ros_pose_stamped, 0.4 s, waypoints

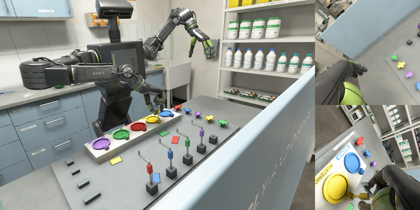R 426 -58 100, 40 -1 -92, 1 100 0, 12, tips 15 28 124, 15 66 125, 7 43 71, -10 41 63, -21 39 56. L 414 258 300, 0 0 -100, -100 0 0, 96, tips 15 12 123, 21 -106 124, 4 -106 125, -13 -107 122, -28 -104 102. Base. Camera 961 -511 423, -70 59 -39, 66 75 -6
right_pose: {position: {x: 0.4258, y: -0.0576, z: 0.0996}, orientation: {x: 0.006, y: 0.979, z: -0.002, w: 0.204}}
right_gripper: {position: 0.0121}
right_thumb: {thumb_x: 0.0154, thumb_y: 0.0276, thumb_z: 0.1241}
right_index: {index_x: 0.0153, index_y: 0.0659, index_z: 0.1251}
right_middle: {middle_x: 0.0067, middle_y: 0.0434, middle_z: 0.0712}
right_ring: {ring_x: -0.0097, ring_y: 0.0410, ring_z: 0.0626}
right_little: {little_x: -0.0214, little_y: 0.0391, little_z: 0.0561}
left_pose: {position: {x: 0.4142, y: 0.2582, z: 0.2999}, orientation: {x: 0.708, y: -0.707, z: 0.000, w: 0.001}}
left_gripper: {position: 0.0960}
left_thumb: {thumb_x: 0.0150, thumb_y: 0.0120, thumb_z: 0.1231}
left_index: {index_x: 0.0211, index_y: -0.1056, index_z: 0.1242}
left_middle: {middle_x: 0.0040, middle_y: -0.1062, middle_z: 0.1253}
left_ring: {ring_x: -0.0126, ring_y: -0.1069, ring_z: 0.1215}
left_little: {little_x: -0.0282, little_y: -0.1044, little_z: 0.1022}
base: {forward: 0.0000, left: 0.0000, turn_left: 0.000}

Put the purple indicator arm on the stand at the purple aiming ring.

right_pose: {position: {x: 0.4241, y: -0.0577, z: 0.1046}, orientation: {x: 0.006, y: 0.979, z: -0.001, w: 0.205}}
right_gripper: {position: 0.0139}
right_thumb: {thumb_x: 0.0154, thumb_y: 0.0257, thumb_z: 0.1241}
right_index: {index_x: 0.0153, index_y: 0.0679, index_z: 0.1251}
right_middle: {middle_x: 0.0057, middle_y: 0.0434, middle_z: 0.0738}
right_ring: {ring_x: -0.0097, ring_y: 0.0412, ring_z: 0.0653}
right_little: {little_x: -0.0215, little_y: 0.0390, little_z: 0.0597}
left_pose: {position: {x: 0.4143, y: 0.2580, z: 0.2999}, orientation: {x: 0.708, y: -0.707, z: 0.000, w: 0.001}}
